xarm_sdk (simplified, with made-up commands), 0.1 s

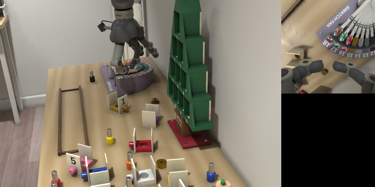R 713 -94 102, 5 3 -100, 97 24 5, 19, tips 0 -22 158, 30 122 159, 0 20 161, -30 124 157. Camera -6 -944 513, 61 68 -41, 72 -69 -6
arm.set_servo_cartesian([713.5, -93.9, 102.4, 177.0, -1.1, 104.0])
arm.set_gripper_position(104)
arm.move_thumb(0.0, -22.0, 158.0)
arm.move_index(30.3, 122.4, 159.1)
arm.move_middle(0.0, 20.0, 160.6)
arm.move_ring(-30.3, 124.1, 157.3)

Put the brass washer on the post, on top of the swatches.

arm.set_servo_cartesian([720.2, -153.2, 92.3, 175.9, -1.3, 118.5])
arm.move_thumb(0.0, -21.1, 158.0)
arm.move_index(30.3, 125.4, 156.1)
arm.move_middle(0.0, 20.7, 160.6)
arm.move_ring(-30.3, 124.0, 157.5)
